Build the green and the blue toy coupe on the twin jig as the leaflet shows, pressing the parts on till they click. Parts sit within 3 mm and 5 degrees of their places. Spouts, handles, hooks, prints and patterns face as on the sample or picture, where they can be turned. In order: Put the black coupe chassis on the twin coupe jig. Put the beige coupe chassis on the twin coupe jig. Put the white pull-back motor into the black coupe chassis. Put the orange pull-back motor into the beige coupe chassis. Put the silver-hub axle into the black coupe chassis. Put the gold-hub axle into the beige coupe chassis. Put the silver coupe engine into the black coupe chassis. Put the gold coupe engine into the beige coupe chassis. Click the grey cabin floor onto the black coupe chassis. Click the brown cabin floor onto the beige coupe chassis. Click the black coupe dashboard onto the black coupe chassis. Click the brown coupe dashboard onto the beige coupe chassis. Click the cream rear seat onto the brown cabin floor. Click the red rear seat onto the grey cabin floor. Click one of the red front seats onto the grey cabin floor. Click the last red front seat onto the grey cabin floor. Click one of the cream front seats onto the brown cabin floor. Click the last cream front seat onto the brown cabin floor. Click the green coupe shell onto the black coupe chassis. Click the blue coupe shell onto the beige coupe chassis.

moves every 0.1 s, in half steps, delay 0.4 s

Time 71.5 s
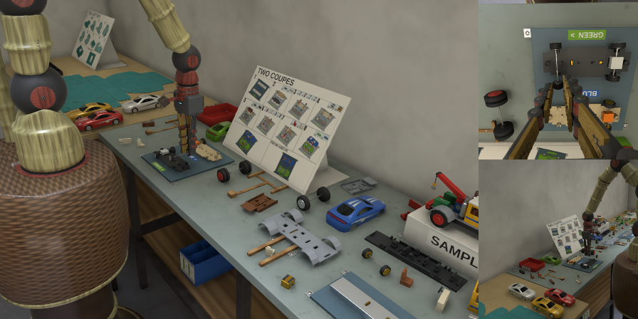C527 R468644553500600499440500580017e418486523

hold
R500496498
hold
hold
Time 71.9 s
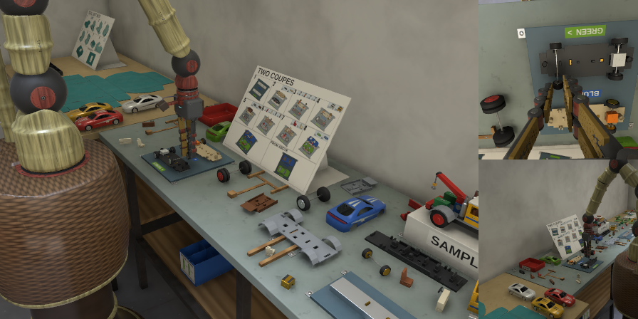C527 R467646553500600500443500582017e420488524

hold
R500500498495500506500
R502502500493498511500
R502506500492496513500
R502508500493498511500
R498510498
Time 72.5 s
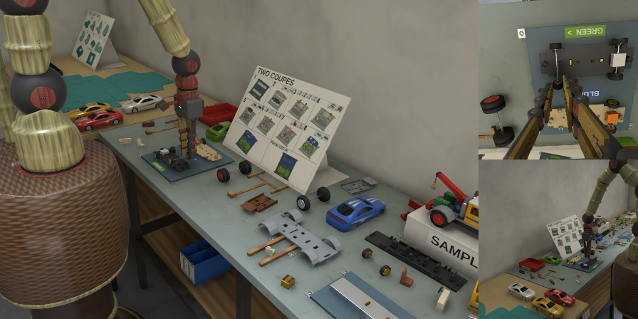C527 R467646553500600500443500582017e420488525

R498510498
R496512496
R498512498
R500510498
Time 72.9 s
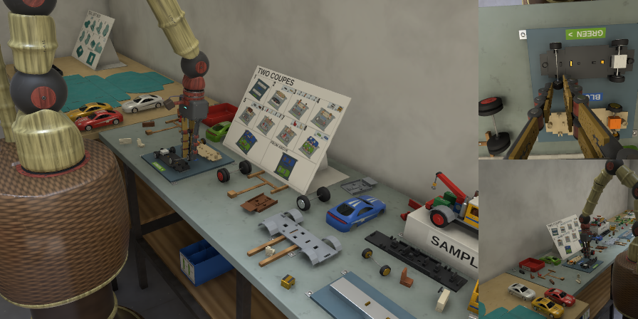C527 R468648554492599494442500581017e425490528

R500506498
hold
R496498498
R496498496502500496500
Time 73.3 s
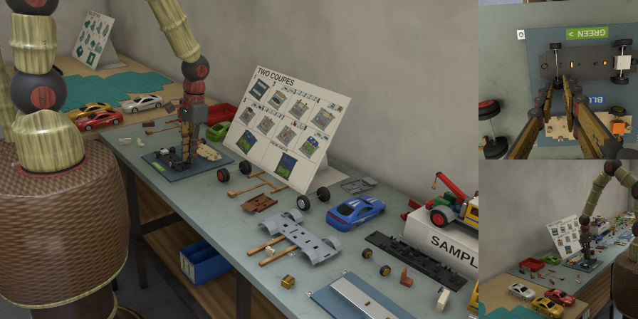C527 R468651554492599494442500581017e427492529

R496498496505500494500
R496498496507500493500
R498498498507500491500
R498498498507500493500
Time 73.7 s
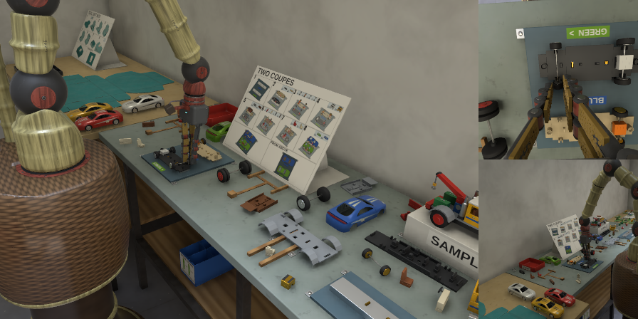C527 R468652553492600494442500581017e428493529

R498498498505500494500
hold
hold
R500496500500500500517
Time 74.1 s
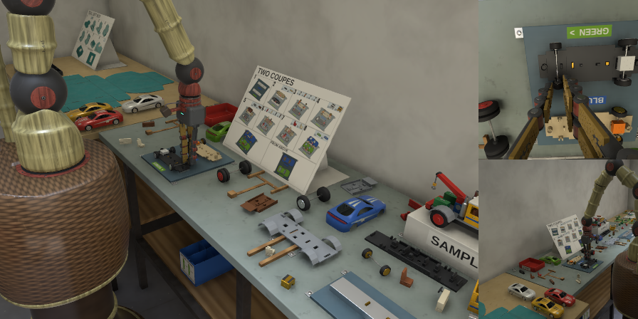C527 R468652553498600499441500581017e425491528

hold
hold
hold
hold
hold
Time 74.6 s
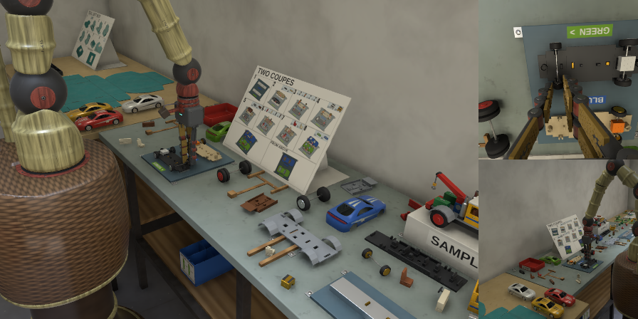C527 R467652553499600500442500581017e424491527

hold
hold
hold
R498492498
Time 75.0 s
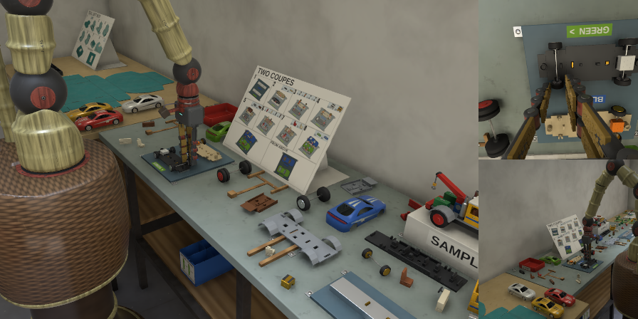C527 R468652553500600500442500581028e424491527

R498482498
R500460496
R505440493500498500500
R516432484500496500500
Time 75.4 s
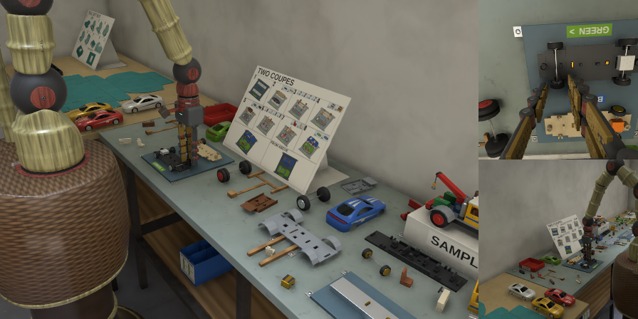C527 R468652553500600500442500581034e424491527

R530438469500494500500
R552458450500490500500
R570478432500486500500
R586494417500480500500
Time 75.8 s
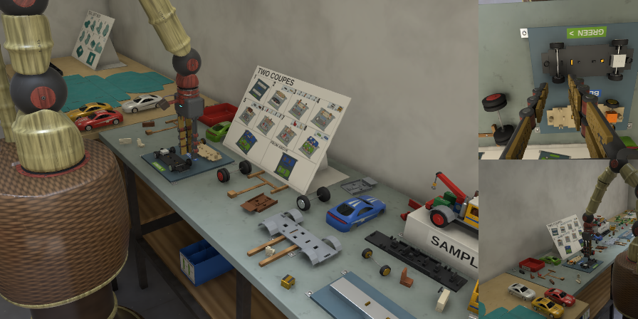C527 R468643553500600500441500581034e419487524

R595498408500474500500
R598498405498468500500
R598498403498464498500
R598498405498462498500
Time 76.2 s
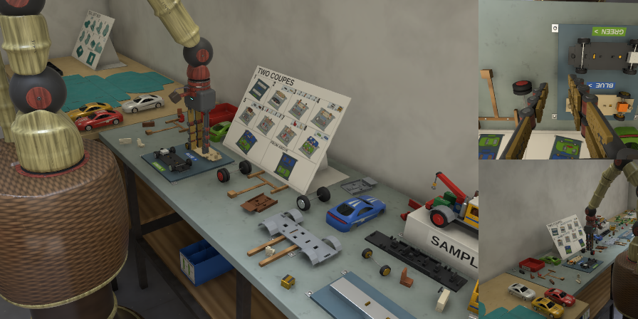C527 R479636542500600501435499576034e418484518

R598498405498460498500
R598496405498458498500
R598498405498456498500
R598498405498456496500
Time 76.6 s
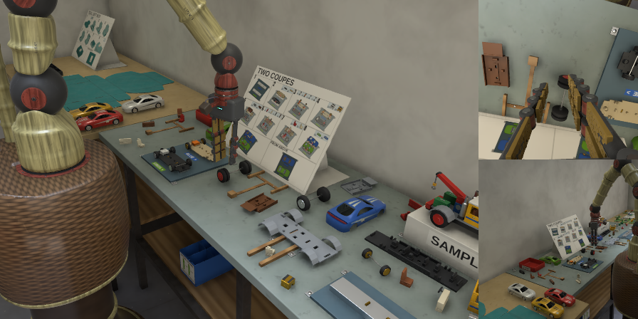C527 R499636523499600501419499559034e429488511

R597498407498456496500
R597498407498458498500
R599496407498458498500
R597498407500458498500
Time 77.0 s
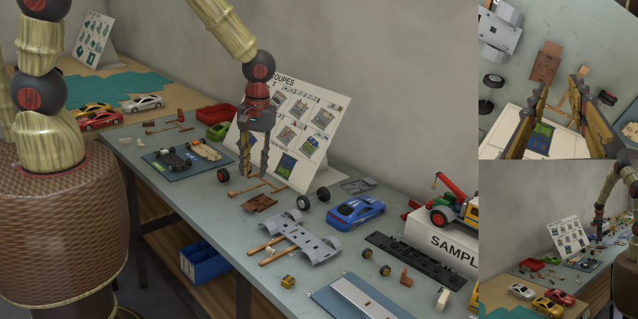C527 R518636504499600500406499534034e441493504

R597498407500458498500
R598498405498458498500
R597498407498462496500
R597496408498466496500
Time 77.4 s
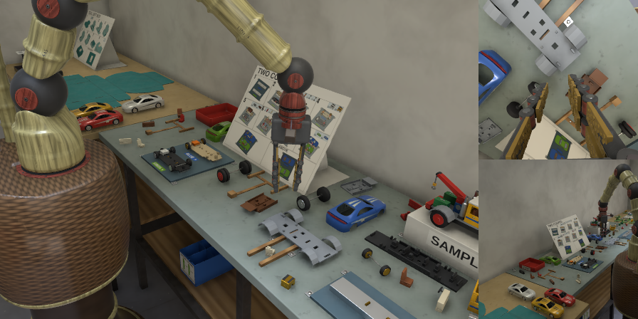C527 R538636485499600500400499505034e454502495

R595498410498472496500
R588502416498478498500
R575510428500484498500
R554524448500488498500
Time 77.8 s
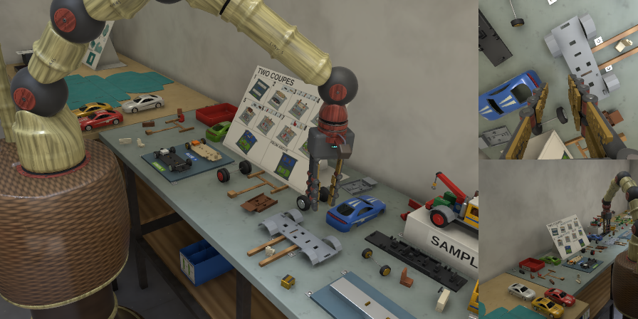C527 R555636468499600500402499481034e466514485

R536534466498492496500
R516532484
R507518495
R498506502
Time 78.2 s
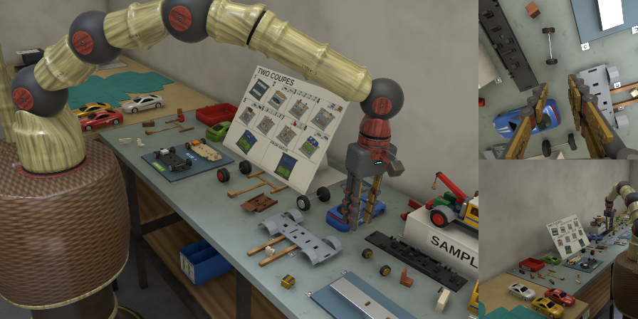C527 R573637450499600500406499465034e478532476

R498500502
R496498502500500500500
hold
hold
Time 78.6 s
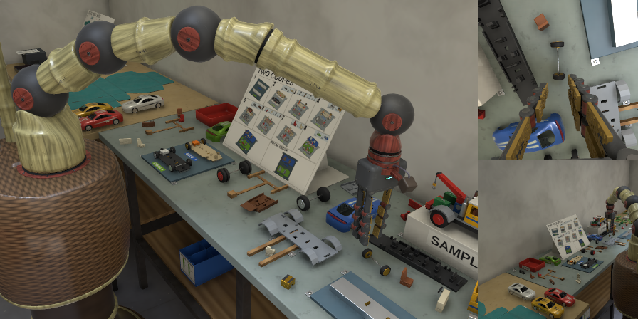C527 R578644446500600500408500462034e481541473

hold
hold
R496494502
hold
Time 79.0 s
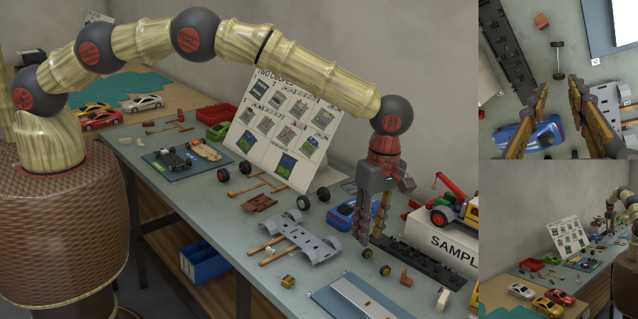C527 R578644446500600500408500462034e482541473

R496494502
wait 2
R496502500
R494510497498498500500
R494520497
R496524498
R496524500
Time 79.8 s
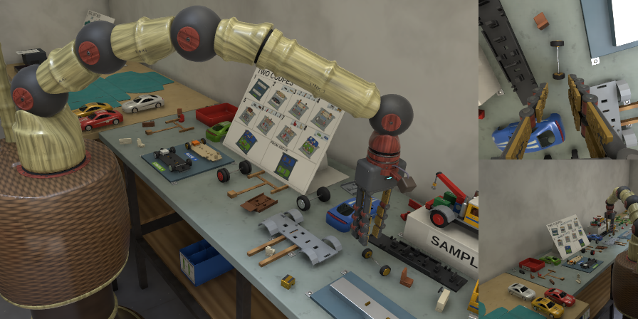C527 R578644446500600500408500462034e481541473

R496522500
R496518502
R496516502
R498512500
